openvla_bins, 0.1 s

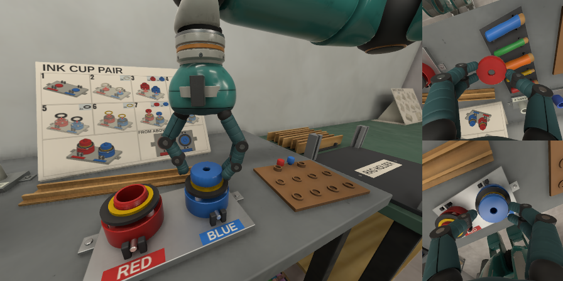R -10 42 230, 2 94 35, 100 1 -6, 54, tips 0 -36 145, 12 35 147, -12 35 146. L -336 56 101, 0 94 34, -100 2 -8, 45, tips 0 30 145, 12 -32 146, -12 -31 146. Base. Head -23 20. Camera 208, 0 -94 -34

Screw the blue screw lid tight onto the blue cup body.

128 128 127 128 87 112 110 128 128 128 128 128 128 128 128 128 128 128 128 128 128 128 61 128 128 128 128 128 128 128 128 128 128 128 128 128 128
